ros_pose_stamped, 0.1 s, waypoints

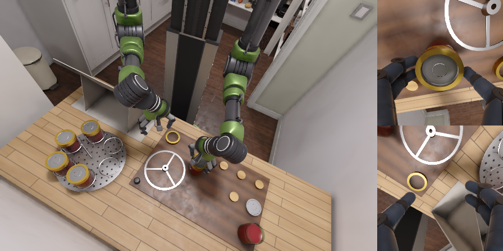R 349 -11 191, 0 0 -100, 54 -84 0, 78, tips 0 -48 145, 12 46 146, -12 47 146. L 393 193 110, 2 1 -100, -51 -86 -2, 67, tips 0 43 145, 12 -42 146, -12 -41 146. Base. Camera 703 122 800, -56 -2 -83, -26 95 15
right_pose: {position: {x: 0.3493, y: -0.0110, z: 0.1907}, orientation: {x: -0.960, y: -0.279, z: 0.000, w: 0.000}}
right_gripper: {position: 0.0776}
right_thumb: {thumb_x: 0.0000, thumb_y: -0.0481, thumb_z: 0.1455}
right_index: {index_x: 0.0115, index_y: 0.0465, index_z: 0.1464}
right_middle: {middle_x: -0.0115, middle_y: 0.0467, middle_z: 0.1464}
left_pose: {position: {x: 0.3931, y: 0.1934, z: 0.1104}, orientation: {x: -0.964, y: 0.266, z: -0.008, w: 0.008}}
left_gripper: {position: 0.0672}
left_thumb: {thumb_x: 0.0000, thumb_y: 0.0429, thumb_z: 0.1449}
left_index: {index_x: 0.0115, index_y: -0.0416, index_z: 0.1464}
left_middle: {middle_x: -0.0115, middle_y: -0.0412, middle_z: 0.1465}
base: {forward: 0.0000, left: 0.0000, turn_left: 0.000}

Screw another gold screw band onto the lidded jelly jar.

right_pose: {position: {x: 0.3729, y: 0.0729, z: 0.1587}, orientation: {x: -0.878, y: -0.478, z: 0.039, w: -0.002}}
right_gripper: {position: 0.0789}
right_thumb: {thumb_x: 0.0000, thumb_y: -0.0480, thumb_z: 0.1455}
right_index: {index_x: 0.0115, index_y: 0.0470, index_z: 0.1464}
right_middle: {middle_x: -0.0115, middle_y: 0.0464, middle_z: 0.1464}
left_pose: {position: {x: 0.3880, y: 0.1983, z: 0.1060}, orientation: {x: -0.925, y: 0.329, z: -0.180, w: -0.060}}
left_gripper: {position: 0.0825}
left_thumb: {thumb_x: 0.0000, thumb_y: 0.0503, thumb_z: 0.1449}
left_index: {index_x: 0.0115, index_y: -0.0495, index_z: 0.1464}
left_middle: {middle_x: -0.0115, middle_y: -0.0495, middle_z: 0.1465}
base: {forward: 0.0007, left: 0.0003, turn_left: 0.001}
